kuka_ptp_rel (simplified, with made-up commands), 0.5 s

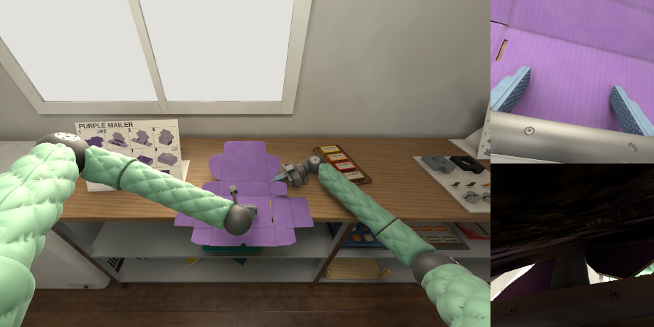R joints 34 36 -40 87 113 -73 102, 769 -123 841, -15 92 -36, -99 -16 0, 0. L joints 81 30 -117 127 17 -86 113, 627 21 838, 73 0 -68, 0 -100 0, 100. Torso joints 713. Base. Head 0 40. Camera 146 -2 1481, 76 0 -65, 0 -100 0

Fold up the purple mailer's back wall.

R: PTP_REL {A1 0.13, A2 -0.16, A3 -0.07, A4 -0.37, A5 0.00, A6 -0.12, A7 -0.06}
L: PTP_REL {A1 -0.05, A2 -0.04, A3 -0.08, A4 -0.39, A5 0.02, A6 0.41, A7 -0.02}
